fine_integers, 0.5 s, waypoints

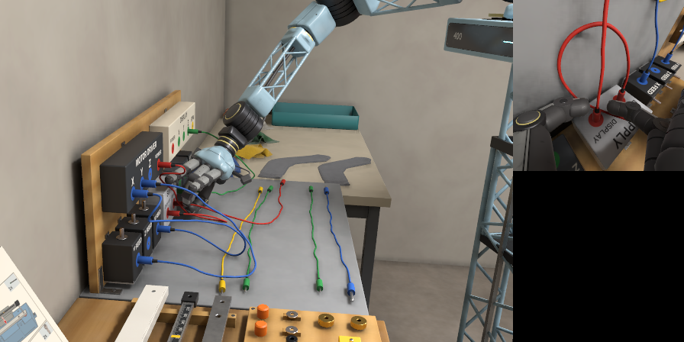R 814 -91 43, 56 49 -67, 19 71 68, 24, tips 0 -25 157, 30 126 156, 0 23 160, -30 120 161. Base. Camera 880 1143 529, -18 -94 -30, -98 18 4
81353,-9086,4297,5294,24396,8917,2425,0,-2491,15739,3034,12571,15603,0,2264,15978,-3034,11972,16135,0,0,0

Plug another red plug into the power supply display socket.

79672,-9394,5097,5293,24447,8864,2253,0,-2468,15746,3034,12436,15641,0,2359,15969,-3034,12438,15677,32,0,-7
